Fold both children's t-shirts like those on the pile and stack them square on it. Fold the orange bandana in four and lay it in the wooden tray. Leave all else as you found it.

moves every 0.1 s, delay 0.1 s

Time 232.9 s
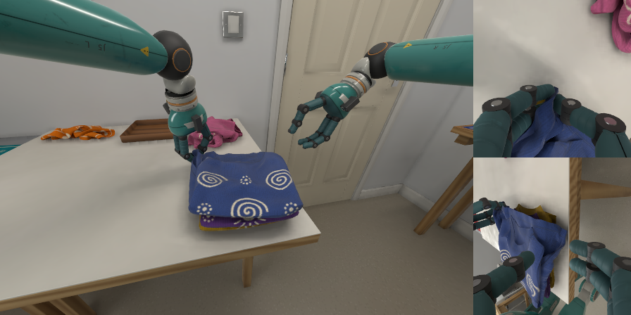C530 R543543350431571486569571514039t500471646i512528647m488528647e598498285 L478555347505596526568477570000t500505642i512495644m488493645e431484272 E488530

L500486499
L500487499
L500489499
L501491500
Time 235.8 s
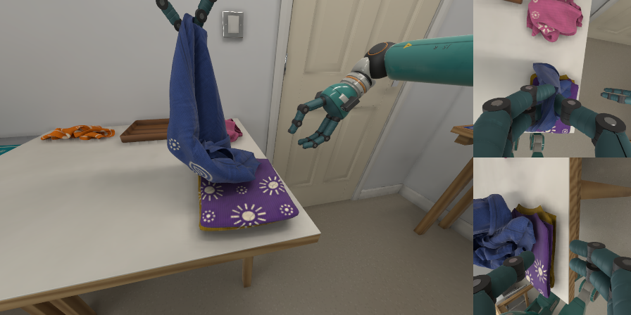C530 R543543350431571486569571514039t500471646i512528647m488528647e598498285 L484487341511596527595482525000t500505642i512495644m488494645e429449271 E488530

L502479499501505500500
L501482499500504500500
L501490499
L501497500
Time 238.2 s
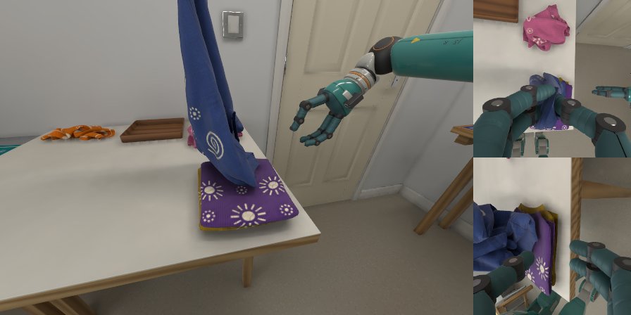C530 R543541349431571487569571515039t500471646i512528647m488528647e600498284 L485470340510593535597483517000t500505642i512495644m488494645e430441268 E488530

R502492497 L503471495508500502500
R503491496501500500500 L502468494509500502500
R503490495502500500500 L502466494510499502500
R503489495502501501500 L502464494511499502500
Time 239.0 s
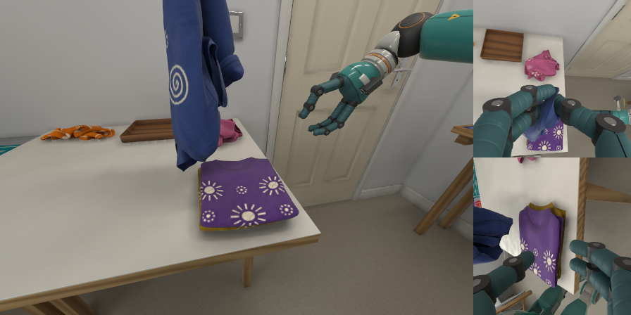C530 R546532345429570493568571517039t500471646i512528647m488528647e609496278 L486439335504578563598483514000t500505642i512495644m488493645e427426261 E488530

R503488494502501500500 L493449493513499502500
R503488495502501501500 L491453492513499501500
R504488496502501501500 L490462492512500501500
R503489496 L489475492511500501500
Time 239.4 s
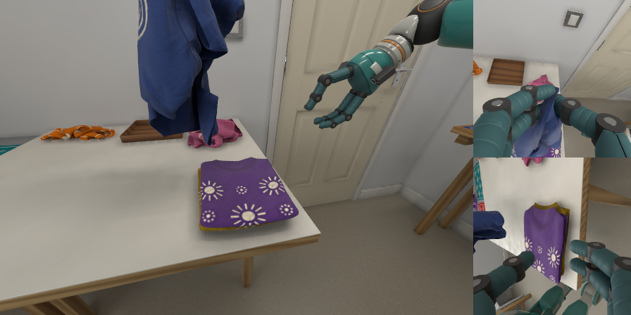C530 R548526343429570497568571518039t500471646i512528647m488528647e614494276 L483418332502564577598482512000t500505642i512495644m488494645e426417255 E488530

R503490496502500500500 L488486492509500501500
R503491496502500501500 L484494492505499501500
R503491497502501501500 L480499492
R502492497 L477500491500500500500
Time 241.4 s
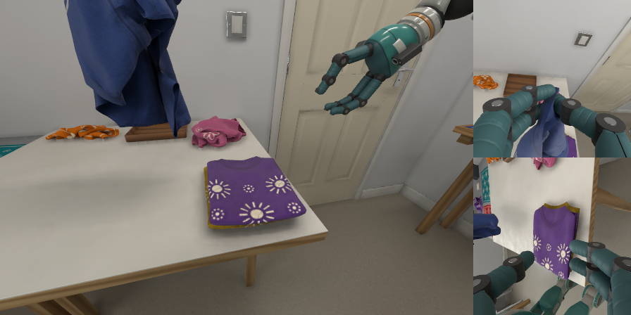C530 R550518340428569502568570521039t500471646i512528647m488528647e620490271 L463412324501555583598482511000t500505642i512495644m488494645e406418244 E488530

B499523499
B499526499
B498529500
B498532500
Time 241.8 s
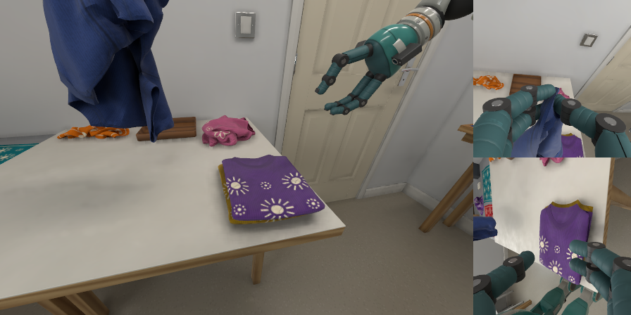C530 R550518340428569502568570521039t500471646i512528647m488528647e621490272 L463412324501555583598482511000t500505642i512495644m488494645e408418245 E488530

B498534500
B498535500
B498536500
B498537499
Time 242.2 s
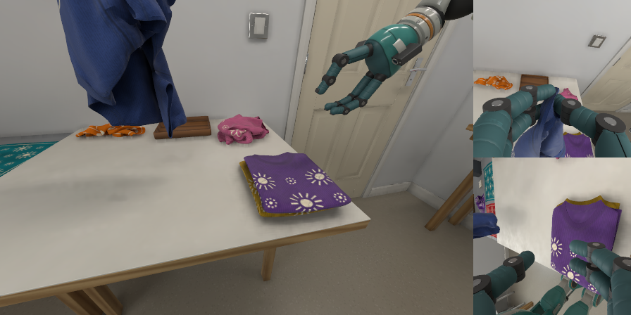C530 R550518340428570502568570521039t500471646i512528647m488528647e622490272 L463412324501555583598482511000t500505642i512495644m488494645e408418245 E488530

B498537499
B498537500
B498537500
B498537499
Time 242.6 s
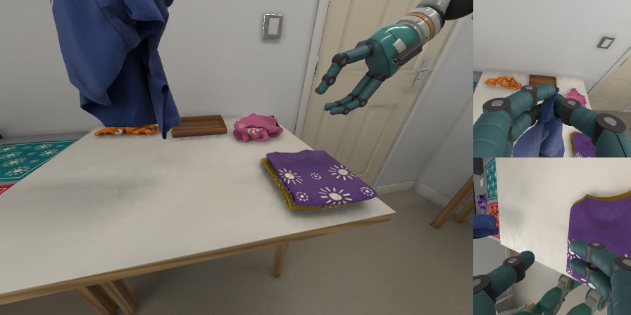C530 R550518340428570502568570521039t500471646i512528647m488528647e622490272 L463412324501555583598482511000t500505642i512495644m488494645e408418245 E488530

B498536499
B498534500
B498532500
B499530500
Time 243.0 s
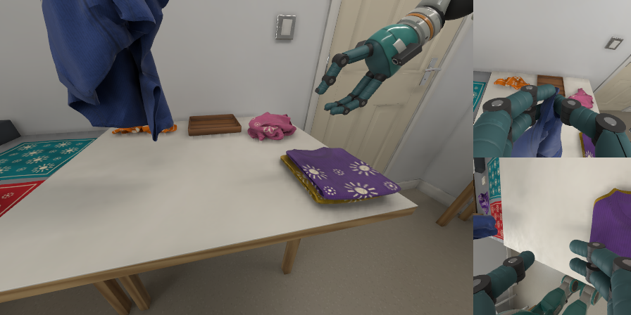C530 R550518340428570502568570521039t500471646i512528647m488528647e622490272 L463412324501555583598482511000t500505642i512495644m488494645e408418245 E488530

B499528500
B499525500
B499521499
B499518499
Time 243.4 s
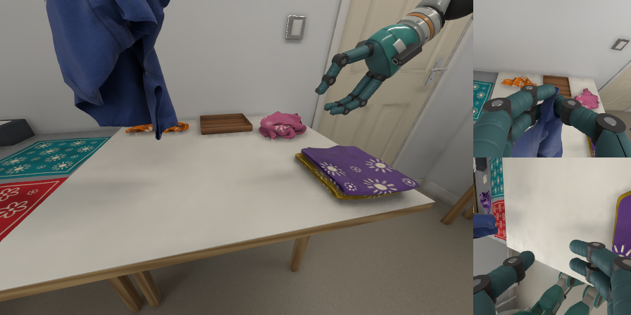C530 R550518340428570502568570521039t500471646i512528647m488528647e621490271 L463412324501555583598482511000t500505642i512495644m488494645e408418245 E488530

B499515500
B499511500
B499507500
hold
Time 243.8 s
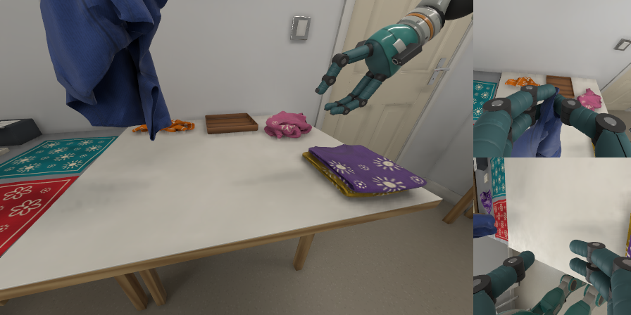C530 R550518340428570502568570521039t500471646i512528647m488528647e621490271 L463412324501555583598482511000t500505642i512495644m488494645e407418245 E488530

hold
hold
hold
hold
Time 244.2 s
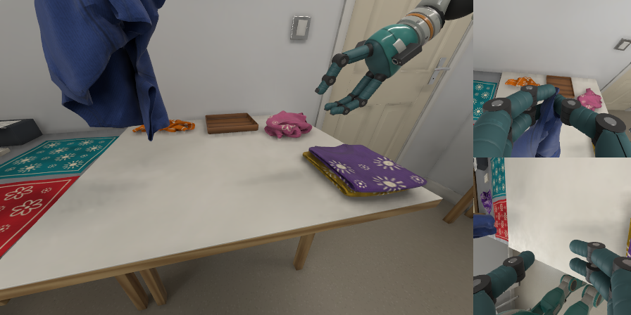C530 R550518340428570502568570521039t500471646i512528647m488528647e620490271 L463412324501555583598482511000t500505642i512495644m488494645e406418244 E488530

hold
hold
hold
E502496
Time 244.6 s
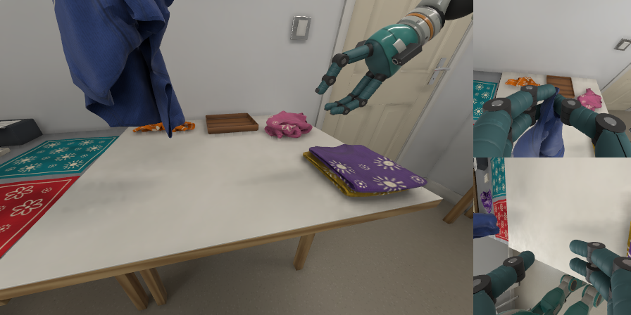C530 R550518340428570502568570521039t500471646i512528647m488528647e620490271 L463412324501555583598482511000t500505642i512495644m488494645e406418244 E488530

E513477
E528449
E540426
E543421
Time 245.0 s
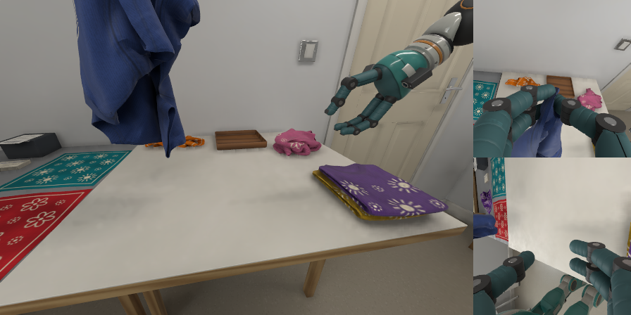C520 R561522334429570508570570514039t500471646i512528647m488528647e624494259 L473416327509555583598482502000t500505642i512495644m488494645e408423253 E493520

E533439
hold
hold
hold
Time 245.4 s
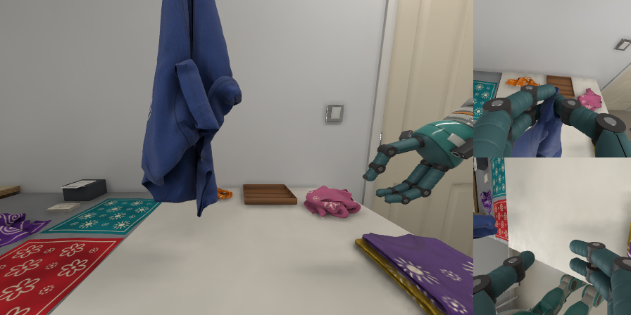C509 R572527328430570516571570506039t500471646i512528647m488528647e626499246 L484421330518555582598482491000t500505642i512495644m488494645e412427263 E500508

hold
hold
hold
hold
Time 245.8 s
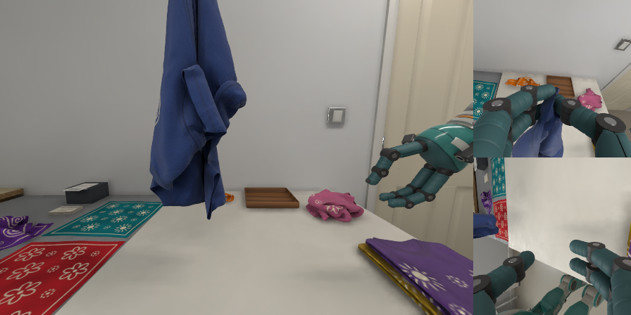C508 R573527327430570516571570506039t500471646i512528647m488528647e627499245 L485422330518555581598482490000t500505642i512495644m488494645e412428264 E500508

hold
R500499500
R497494500497502502500
R493490501494504503500
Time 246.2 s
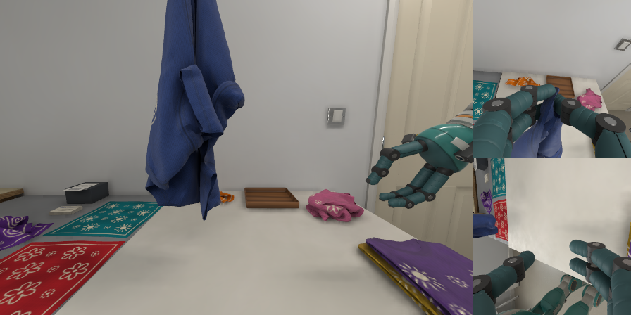C508 R572527327430569516571570505039t500471646i512528647m488528647e627499245 L485422330518555581598482490000t500505642i512495644m488494645e412428264 E500508

R492490502493505504500
R492490501493505504500
R491489501492505504500
R490488501492505504500t500499500i500501500m500501500
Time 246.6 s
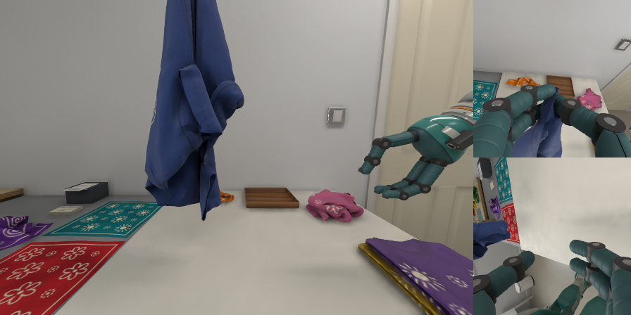C508 R569522328427567514566574492039t500471646i512528647m488528647e626498247 L485422330518555581598482490000t500505642i512495644m488494645e412428264 E500508

R490488502491506505500
R489487502490506506500
R488487502490507506500
R487487501489507506500t500499500i500501500m500501500
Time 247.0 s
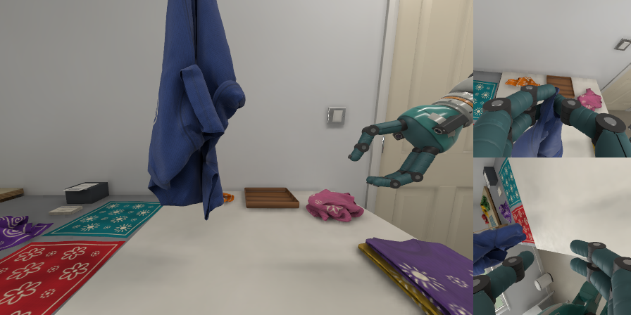C508 R564517329423562512559577476041t500471646i512528647m488528647e624497250 L485422330518555582598482490000t500505642i512495644m488494645e412428264 E500508

R486486501488508506500
R486486502488508506500
R485486502487508507500
R484487502487509508500t500499500i500501500m500501500
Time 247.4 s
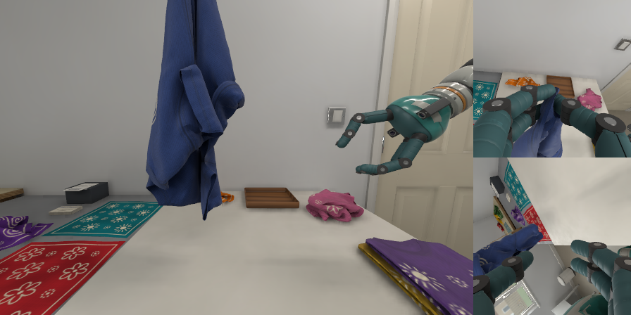C508 R558510329418557511547576455042t500470646i512529647m488529647e622496253 L485422330518555582598482490000t500505642i512495644m488494645e412428264 E500508

R484488502487510508500
R484488501486509507500i500501500m500501500
R483488502485508507500m500501500
R482489502484507506500
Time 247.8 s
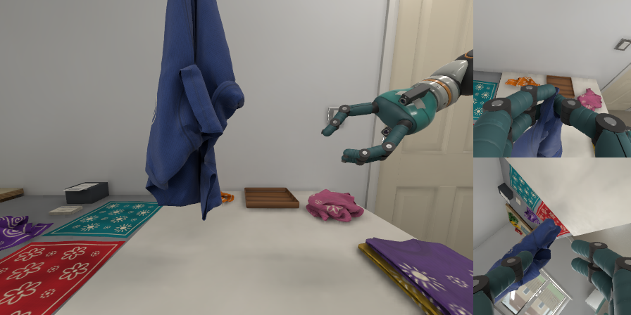C508 R550505330414549511531569434044t500469646i512530647m488530647e621496254 L485422330518555582598482490000t500505642i512495644m488494645e412428264 E500508

R483490502484506506500
R484490502484506506500t500499500i500501500m500501500
R484491502484505505500
R484491502485505505500
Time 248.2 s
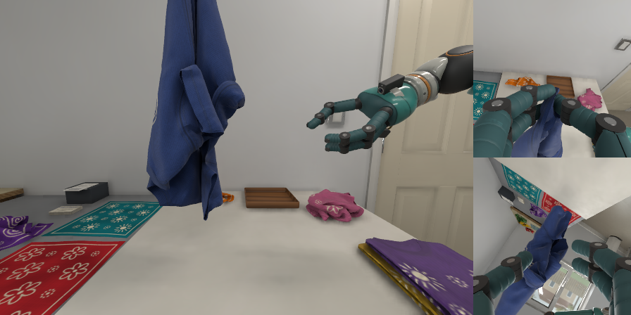C508 R543500331410544508518552417045t500469646i512530647m488530647e618495258 L485422330518555581598482490000t500505642i512495644m488494645e412428264 E500508

R485493501486505505500
R486494501487505504500t500499500i500501500m500501500
R487494501488505504500
R487495501489505504500
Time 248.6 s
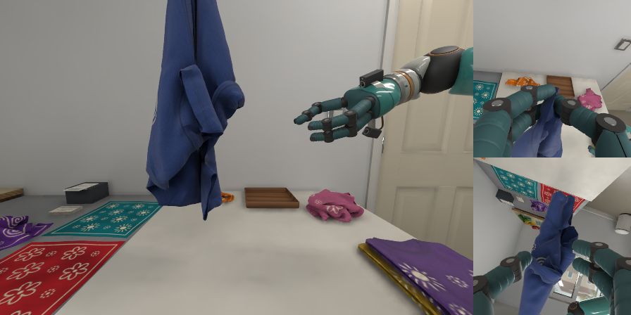C508 R536496332408539507508534406046t500468646i512531647m488531647e616494261 L485422330518555581598482490000t500505642i512495644m488494645e412428264 E500508

R488496501490504504500
R489496501490503504500t500499500i500501500m500501500
R490496501490503503500
R490497501491504503500
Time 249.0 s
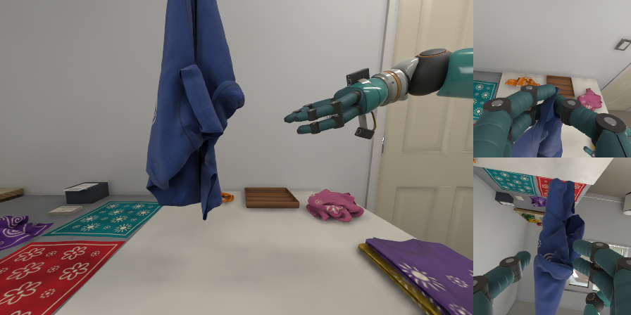C508 R530494333406534506500517401048t500467646i512532647m488532647e614494263 L485422330518555581598482490000t500505642i512495644m488494645e412428264 E500508

R491497501492503503500
R492498500493503503500
R495499500496502502500
hold
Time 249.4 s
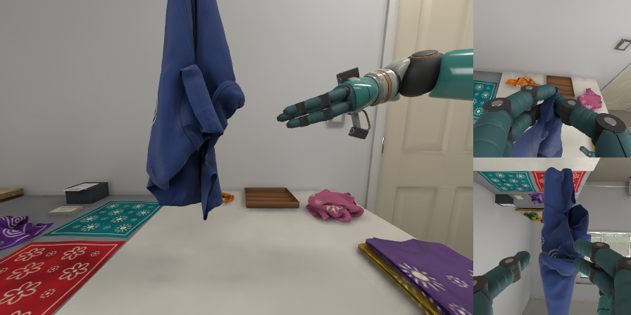C508 R527493333405531507495507400048t500467646i512532647m488532647e613494263 L485422330518555581598482490000t500505642i512495644m488494645e412428264 E500508

R500500501
hold
R500499500
R497495497499500501500
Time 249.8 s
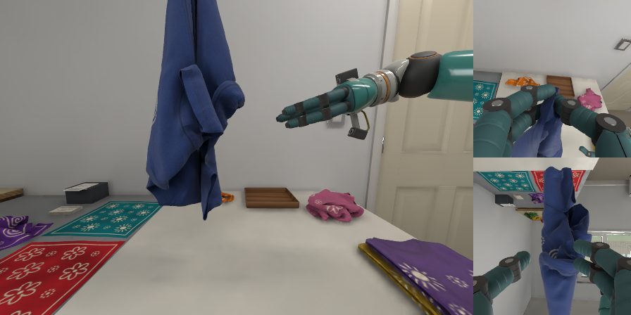C508 R527493333405530507495507400048t500467646i512532647m488532647e613495263 L485422330518555581598482490000t500505642i512495644m488494645e412428264 E500508

R494490494499499501500
R492488493499499502500
R491488493499499502500
R489488493498498503500
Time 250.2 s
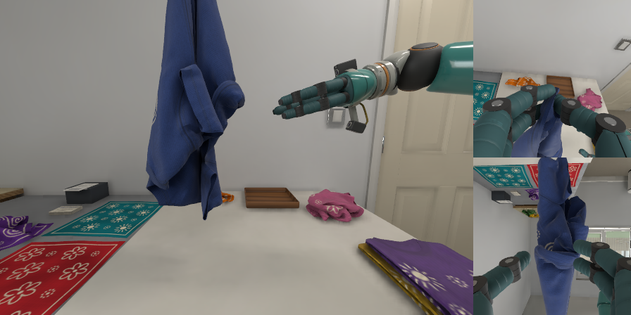C508 R524489331404528506496505400048t500467646i512532647m488532647e613494264 L485422330518555582598482490000t500505642i512495644m488494645e412428264 E500508

R486487493498498503500
R484489493498498503500
R483491493498498504500
R482495494498499503500
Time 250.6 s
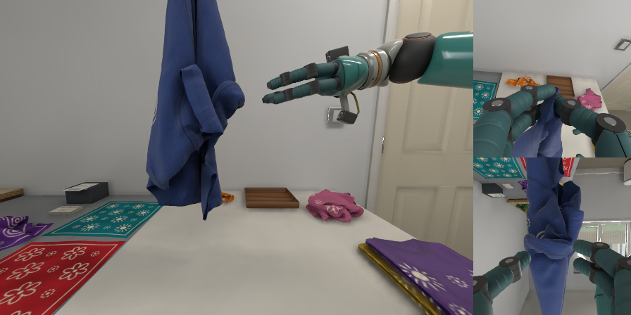C508 R518484327403524502498502400048t500467646i512532647m488532647e611493265 L485422330518555582598482490000t500505642i512495644m488494645e412428264 E500508

R482497495498499502500
R482499497499499502500
R482500498
R483501498
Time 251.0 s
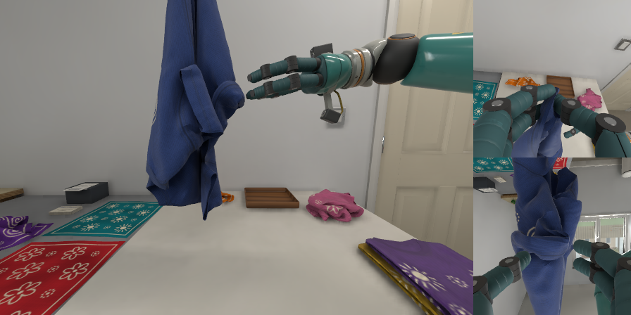C508 R509483326402521500500500400048t500467646i512532647m488532647e608494267 L485422330518555581598482490000t500505642i512495644m488494645e412428264 E500508

R484502498
R486503499
R488503499
R493502500
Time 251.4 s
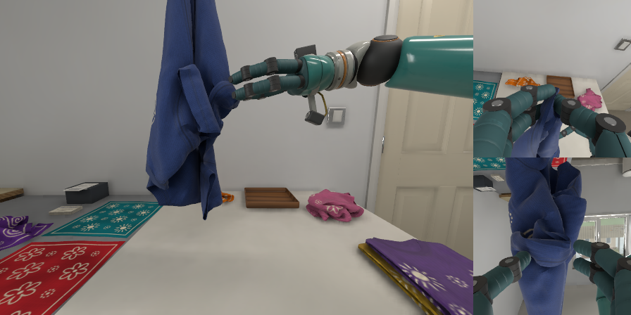C508 R503484325402521500500500400048t500467646i512532647m488532647e605495270 L485422330518555582598482490000t500505642i512495644m488494645e412428264 E500508

R498501500
hold
hold
hold
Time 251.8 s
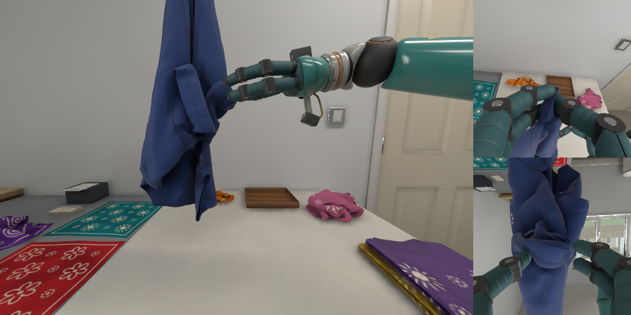C508 R501484325402521500500500400048t500467646i512532647m488532647e604495270 L485422330518555582598482490000t500505642i512495644m488494645e412428264 E500508

hold
hold
R501500501
hold
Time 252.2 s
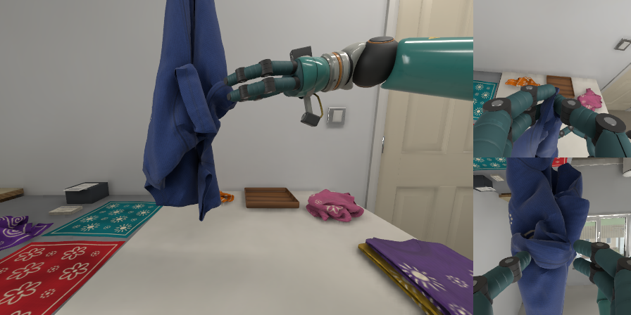C508 R502484325402521500500500400048t500467646i512532647m488532647e604495270 L485422330518555581598482490000t500505642i512495644m488494645e412428264 E500508

hold
hold
hold
hold
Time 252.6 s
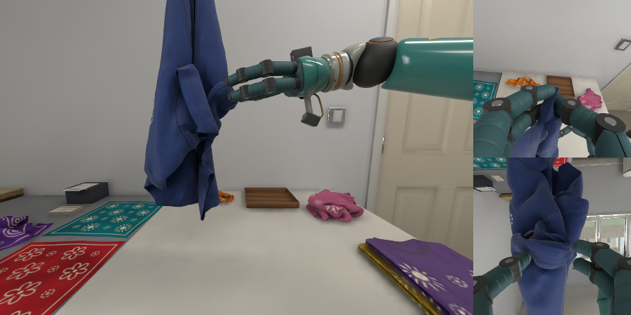C508 R502484325402521500500500400048t500467646i512532647m488532647e604495270 L485422330518555581598482490000t500505642i512495644m488494645e412428264 E500508

hold
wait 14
R498501500t500502500i500498500m500499500
R496502499t500506499i500495499m500495499
R496502499t500504499i500497499m500497499
